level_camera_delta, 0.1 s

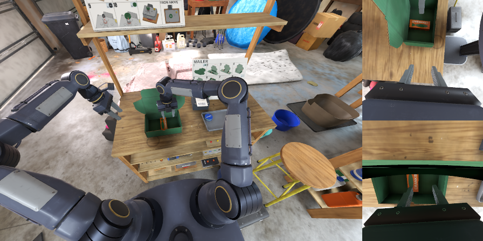R -79 576 493, -1 100 1, 96 1 27, 51. L -328 481 422, 34 94 6, 19 0 -98, 46. Base. Head -12 52. Camera 1561, 0 79 62, 100 0 0

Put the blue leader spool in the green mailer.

R552495505500486500500 L501500500500500500500 B500500500
